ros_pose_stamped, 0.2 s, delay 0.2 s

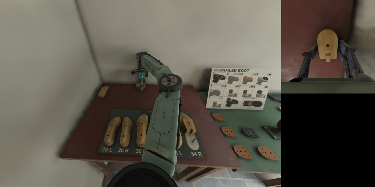R 903 19 863, 0 0 -100, 100 -5 0, 63. Base. Camera 241 3 1351, 76 3 -65, 4 -100 0
pose: {position: {x: 0.9027, y: 0.0187, z: 0.8629}, orientation: {x: -0.725, y: -0.689, z: 0.000, w: 0.001}}
gripper: {position: 0.0627}
base: {forward: 0.0000, left: 0.0000, turn_left: 0.000}

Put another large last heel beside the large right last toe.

pose: {position: {x: 0.9025, y: 0.0188, z: 0.8618}, orientation: {x: -0.725, y: -0.689, z: 0.000, w: 0.000}}
gripper: {position: 0.0227}
base: {forward: -0.0001, left: -0.0001, turn_left: 0.000}
